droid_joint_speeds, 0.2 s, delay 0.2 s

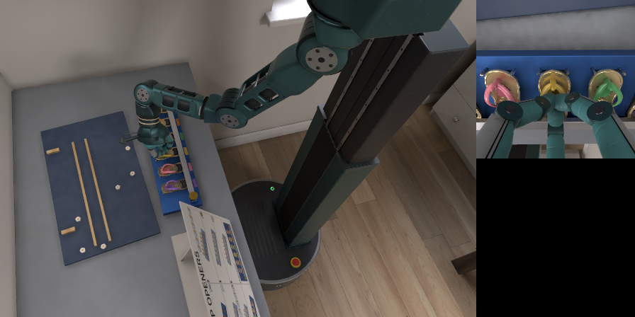R joints 31 23 64 34 -97 90, 429 -160 59, -18 -2 -98, -44 -89 10, 0, tips 0 -6 153, 4 3 152, -6 4 152. Torso joints 805. Base. Camera 419 488 1135, -19 -46 -87, -97 24 9

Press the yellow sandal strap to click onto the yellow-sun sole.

[0.00, -0.04, 0.22, 0.01, -0.15, 0.10, 0.77, 0.000, -0.006, 0.004, 0.008, 0.004, 0.010, -0.005, 0.004, 0.009, 0.000, 0.000, 0.000, 0.00]
